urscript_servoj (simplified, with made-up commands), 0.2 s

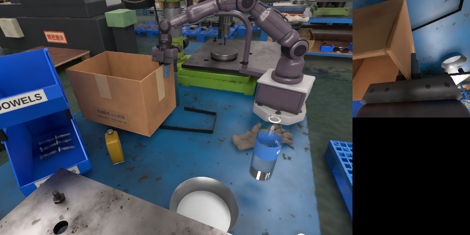R joints 48 47 -2 61 12 67 -66, 386 -391 254, 19 4 -98, -23 97 0, 4. Camera 976 161 591, -62 -53 -57, -62 78 -6
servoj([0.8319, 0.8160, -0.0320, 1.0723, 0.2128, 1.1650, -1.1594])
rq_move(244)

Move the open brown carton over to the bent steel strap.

servoj([0.8236, 0.6746, -0.0069, 1.3183, 0.2003, 1.0690, -1.2462])
rq_move(255)
